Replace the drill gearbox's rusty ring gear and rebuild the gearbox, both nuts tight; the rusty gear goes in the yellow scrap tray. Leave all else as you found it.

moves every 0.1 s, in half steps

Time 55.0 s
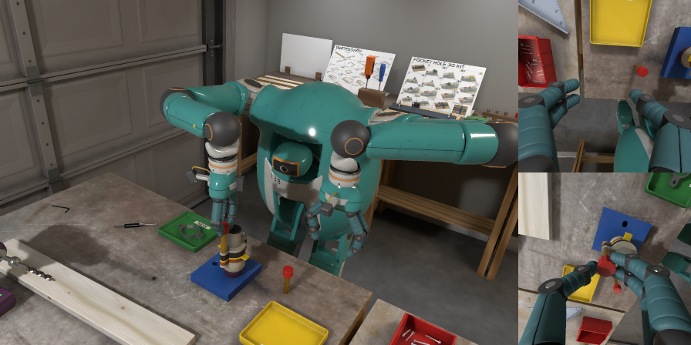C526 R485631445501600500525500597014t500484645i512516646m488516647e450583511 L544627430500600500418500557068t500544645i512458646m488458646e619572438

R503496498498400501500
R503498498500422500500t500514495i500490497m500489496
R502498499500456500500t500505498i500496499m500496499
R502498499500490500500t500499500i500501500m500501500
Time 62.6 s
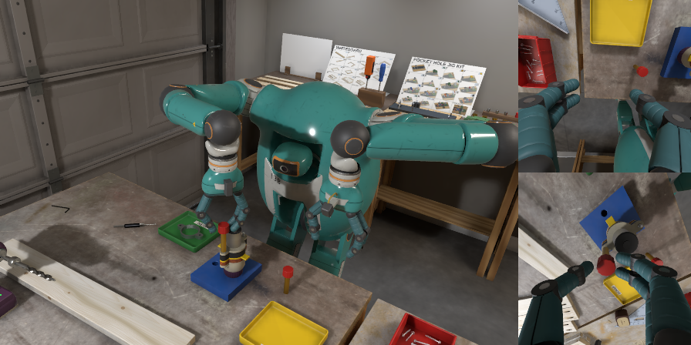C526 R484630446501600500597499526029t500476645i512523646m488523646e450581512 L544627430500600500418500557068t500544645i512458646m488458646e619572438

R501500502500618500500
R501500502500618500500e497490504
R499500503500618500500
R501500502500618500500
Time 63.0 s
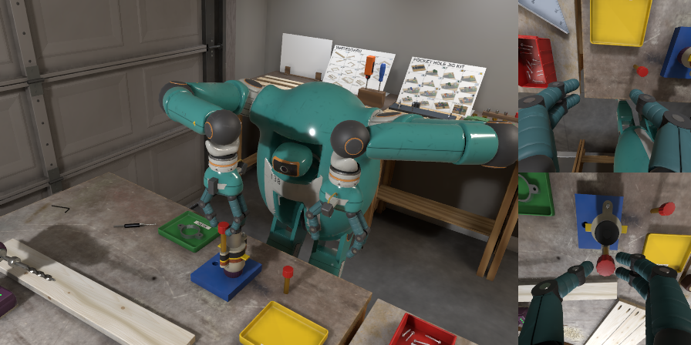C526 R485630446501600500581499441029t500476645i512523646m488523646e449579512 L544627430500600500418500557068t500544645i512458646m488458646e619572438

R501500502500620500500e502488503
R501500502500618500500
R503498501500616500500
R503502501500616500500e501488502
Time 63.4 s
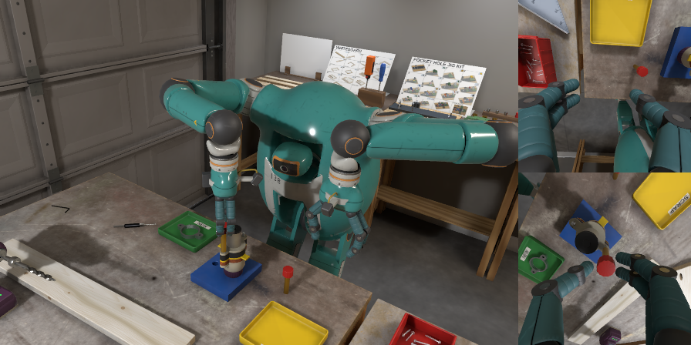C526 R485630446501600500505500400029t500476645i512523646m488523646e450577512 L544627430500600500418500557068t500544645i512458646m488458646e619572438

R502500499500616500500
R502498499499618498500
R502498499499618498500e504484503
R502500499500618500500
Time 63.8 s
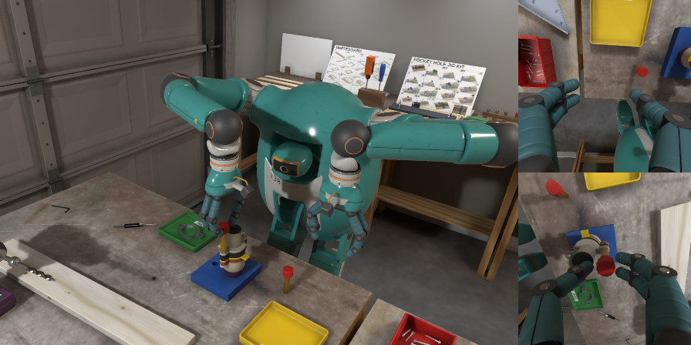C526 R485630446501600499425500433029t500476645i512523646m488523646e450574513 L544627430500600500418500557068t500544645i512458646m488458646e619572438

R502500499500616500500
R501502497502616499500e507486501
R499500498502618499500
R499500498500618500500
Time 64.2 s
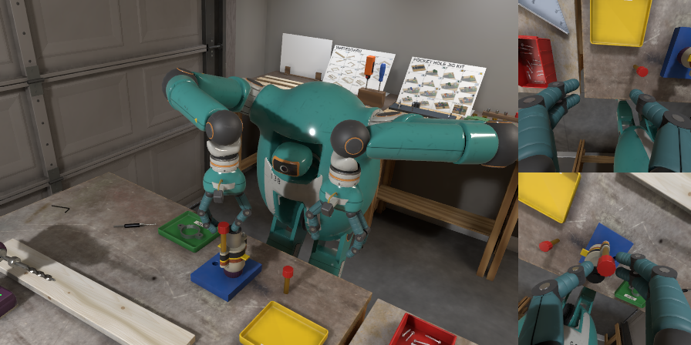C526 R486630446501600500401501515029t500476645i512523646m488523646e452571513 L544627430500600500418500557068t500544645i512458646m488458646e619572438

R499500498500614500500t500504500i500496500m500497500
R499500498500600500500i500495500m500496500e508482502
R499500498500578500500t500505500
R500498500500544500500t500504500i500495500m500496500
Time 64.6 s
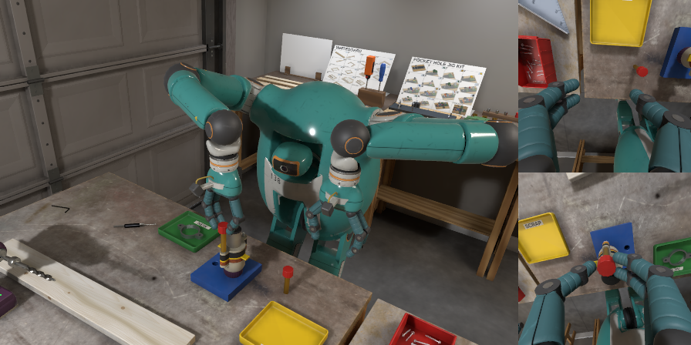C526 R485630445501600499432501574021t500481645i512519646m488519646e453568514 L544627430500600500418500557068t500544645i512458646m488458646e619572438

R500502500500514500500t500504500i500495500m500496500
R500500500t500504500i500499500m500496500
R500500500500500500500t500503499i500498499m500498499
R500500500500496500500t500510496i500492497m500493498
R500500500500468500500t500513494i500489496m500491496
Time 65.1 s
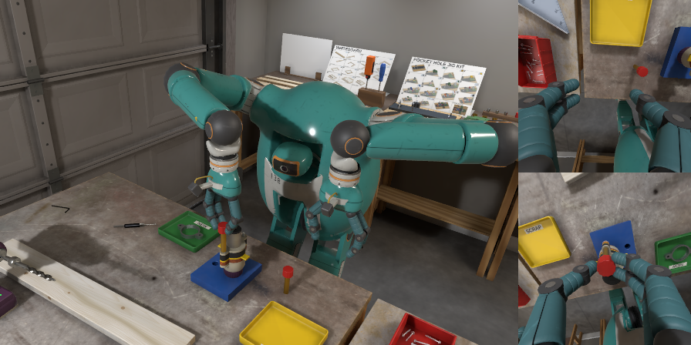C526 R485630445501600499434501575016t500483645i512517646m488517646e453568514 L544627430500600500418500557068t500544645i512458646m488458646e619572438

R501500502500436500500m500491497
R501500502500410500500t500513495i500489497m500490497
R501498502500392500500e496510497
R501498502500384500500
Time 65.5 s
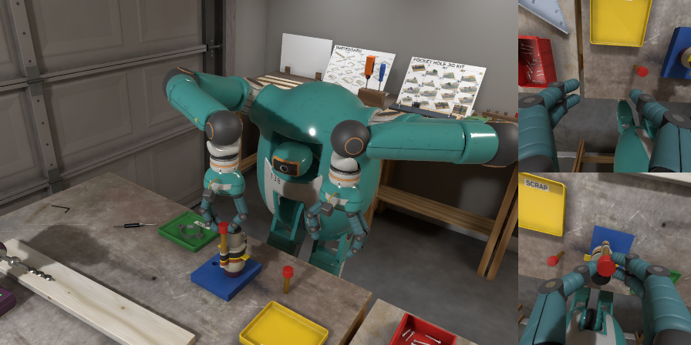C526 R486630446501600500402501522015t500484645i512516646m488516646e452571513 L544627429500600500418500557068t500544645i512458646m488458646e619572438

R501498502498382501500i500490496m500491497
R499498503500382500500t500514494i500488495m500489496
R498500501500380500500t500512495i500490496m500491497e496510500
R498498501500382500500t500514494i500489496m500490496
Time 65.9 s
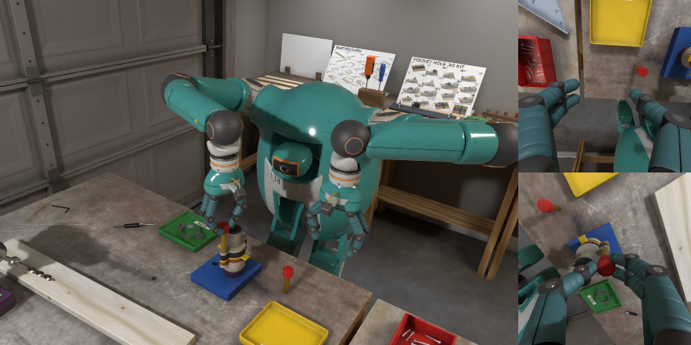C526 R485630446501600500423501437015t500484645i512515646m488516646e451574513 L544627430500600500418500557068t500544645i512458646m488458646e619572438

R498498501500384500500t500513495i500490497m500491497
R498498501500382500500
R497498499500382500500i500490496e497508499
R499498498500384500500t500515494i500488495m500490496
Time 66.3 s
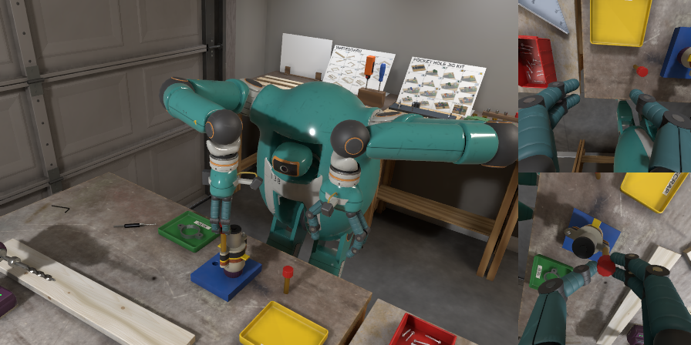C526 R485630446501600500500500400015t500483645i512516647m488516646e450577513 L544627430500600500418500557068t500544645i512458646m488458646e619572438

R499498498500382500500t500513495i500490496m500491497
R499498498500380500500t500515494i500489496m500490496e498508501
R499498498500382500500t500517493i500488495m500488496
R498498497500382500500t500519492i500486495m500487495
